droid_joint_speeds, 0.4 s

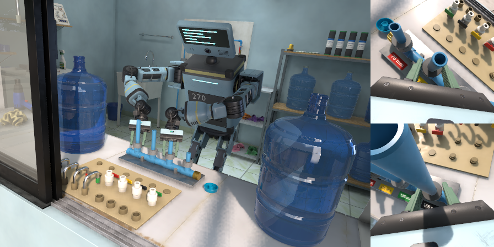R joints 114 37 -116 100 44 -34 61, 607 -131 96, 58 34 -74, 51 -86 1, 49. L joints 104 9 -102 82 42 -89 113, 606 69 95, 57 34 -75, 53 -85 1, 48. Torso joints 428. Base. Camera 1599 672 608, -84 -45 -29, -50 86 10

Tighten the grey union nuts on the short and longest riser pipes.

[-0.29, -0.22, 0.40, 0.11, -0.50, -1.24, 1.24, 0.68, 0.16, 0.46, -0.22, 0.59, -0.21, 0.78, -0.64, 0.68, -0.001, 0.000, 0.000, 0.000]
